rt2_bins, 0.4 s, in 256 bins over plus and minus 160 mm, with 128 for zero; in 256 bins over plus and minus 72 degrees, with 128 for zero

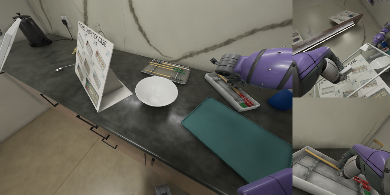R 451 -569 203, 7 -30 -95, -8 -95 29, 2, tips 15 38 125, 24 54 125, 7 55 125, -10 43 56. L 538 280 482, 24 -61 -76, -27 71 -65, 7, tips 16 -33 125, 20 -55 125, 4 -55 125, -12 -54 121. Base. Head -14 49. Camera 179 -19 558, 64 -16 -75, -25 -97 0

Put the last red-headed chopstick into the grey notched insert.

0 128 128 128 128 128 128 233 128 123 129 129 133 129 128 132 129 128 128 128 128 128 128 128 128 128 255 127 129 127 128 128 128 128 128 128 128 129 128 128 128 128 128 128
